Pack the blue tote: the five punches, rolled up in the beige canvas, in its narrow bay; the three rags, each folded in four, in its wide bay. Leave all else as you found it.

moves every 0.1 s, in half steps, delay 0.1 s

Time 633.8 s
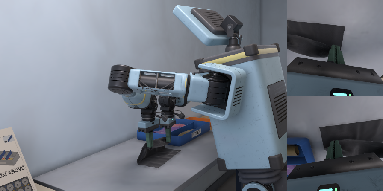C508 R526622644500600500459500409003e584557693 L500617606500600501440501420003e477530540

R499500498
hold
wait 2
R509506498500494500500 L512510496500496500500
R516514498500488500500 L524520491499492498500
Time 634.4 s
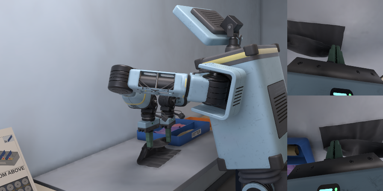C508 R525622644500600500459500409003e584557693 L500617606500600501440501420003e477530540

R519518498500484500500 L528524491497492500500
R518518496500484500500 L525524490498494501500
R516518498500484500500 L524526491500494500500
R513518497500486500500 L521526491500492500500
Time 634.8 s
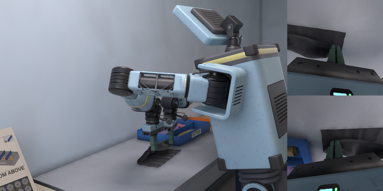C508 R529626643500600500469500405003e586559694 L505622604500600500444500417003e477532542

R513518497500488500500 L518528494500494500500
R513520497500490500500 L516528495500496500500
R513520497500490500500 L515528496500496500500
R510520497500492500500 L513530494500496500500
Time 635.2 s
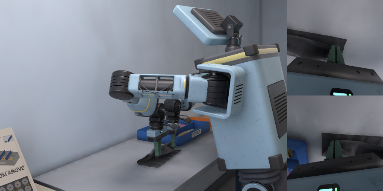C508 R532630643500600500478500402003e587560694 L509628603500600500447500415003e477536544

R509522498500492500500 L511532494500496500500
R507522499500492500500 L508530497500496500500e501514512
R506514501500494500500 L504518499
R503504500
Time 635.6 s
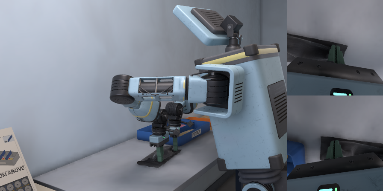C508 R534635642500600500484500401003e588563694 L512635601500600500450499413003e478540546

hold
hold
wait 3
L498500501
hold
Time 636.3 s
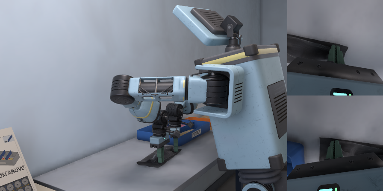C508 R534635642500600500485500401003e588563694 L512635602500600500450500413003e478540546

hold
hold
R489482509500502500500 L487478506
R477466516500506500500 L473456514500502500500
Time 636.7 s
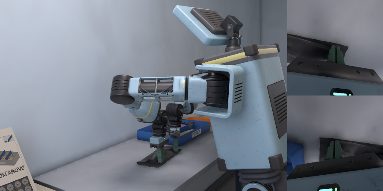C508 R534635643500600500485500401003e588563694 L511635602500600499450499413003e478540546

R468460520500506500500 L466450519500504500500
R466466522500506500500 L465456520
R463468524500508500500 L460456524
R459470525500508500500 L457458526
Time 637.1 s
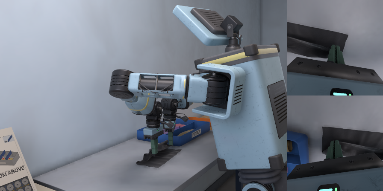C508 R527627647500600500480500402003e587559694 L504624606500600500448500414003e477534544

R454472526500508500500 L454462526
R453474527501508502500 L453466527
R451480528501508502500 L453474527e502488506
R453488527500508500500 L453482527e503492510
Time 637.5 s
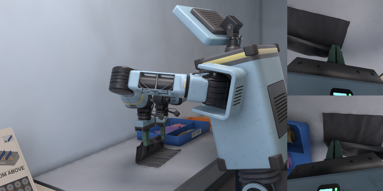C508 R517621653499600500474500403003e583555692 L494616612500600500448500414003e478531543

R454496526500506500500 L451494528e504502515
R453500527 L450502530e504510518
R454506526502502499500 L450508530501498502500e503514520
R459510525 L453508527e503514520
